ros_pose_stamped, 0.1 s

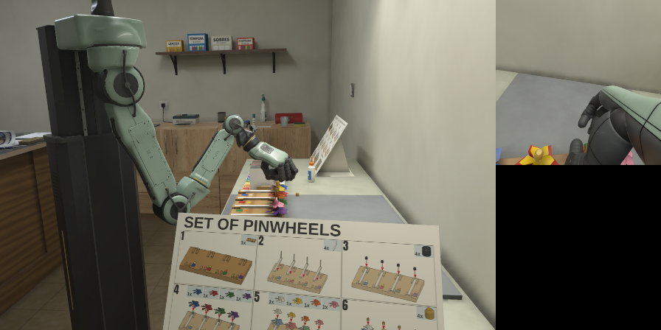R 269 490 129, 0 33 -94, 98 18 7, 12, tips 22 34 129, 24 79 131, 8 53 90, -13 48 80. Base. Camera 1105 -573 498, -67 71 -22, 73 68 -2
pose: {position: {x: 0.2690, y: 0.4905, z: 0.1290}, orientation: {x: -0.626, y: -0.761, z: -0.131, w: 0.107}}
gripper: {position: 0.0122}
thumb: {thumb_x: 0.0223, thumb_y: 0.0344, thumb_z: 0.1289}
index: {index_x: 0.0235, index_y: 0.0785, index_z: 0.1306}
middle: {middle_x: 0.0081, middle_y: 0.0528, middle_z: 0.0895}
ring: {ring_x: -0.0133, ring_y: 0.0481, ring_z: 0.0797}
base: {forward: 0.0000, left: 0.0000, turn_left: 0.000}

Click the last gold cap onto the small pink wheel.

pose: {position: {x: 0.2635, y: 0.5141, z: 0.1318}, orientation: {x: -0.561, y: -0.811, z: -0.119, w: 0.112}}
thumb: {thumb_x: 0.0226, thumb_y: 0.0346, thumb_z: 0.1291}
index: {index_x: 0.0239, index_y: 0.0781, index_z: 0.1306}
middle: {middle_x: 0.0081, middle_y: 0.0529, middle_z: 0.0897}
ring: {ring_x: -0.0133, ring_y: 0.0479, ring_z: 0.0802}
base: {forward: 0.0002, left: 0.0000, turn_left: 0.000}
